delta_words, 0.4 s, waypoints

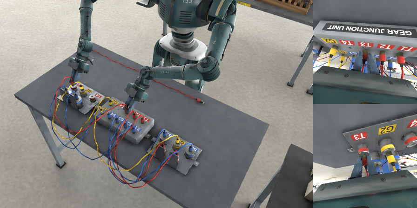R -427 1003 1051, -36 77 -53, 83 1 -56, 16. L -115 990 849, -47 76 -46, 70 0 -72, 16. Base. Camera 1069, 2 74 67, 100 -3 0

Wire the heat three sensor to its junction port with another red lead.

R left 1 down 21 tipaway 1 close 16 L down 21 tipaway 1 tipright 1 close 15 B500500500
